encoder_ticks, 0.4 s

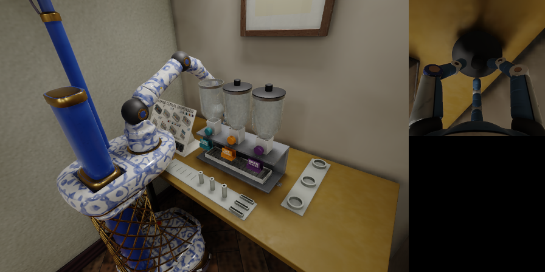R joints 0 59 -4 76 5 45 -1, 622 -18 66, 0 0 -100, 100 -8 0, 45, tips 0 -30 147, 26 15 146, -26 15 147. Torso joints 579. Base. Camera -364 -742 716, 65 56 -52, 61 -78 -8
2042,2721,2003,2914,2104,2558,2040,45,0,-30,147,26,15,146,-26,15,147,579,0,0,2048

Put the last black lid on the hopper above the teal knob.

2042,2752,2005,2903,2105,2538,2041,33,0,-23,147,22,13,146,-21,12,147,579,0,0,2048
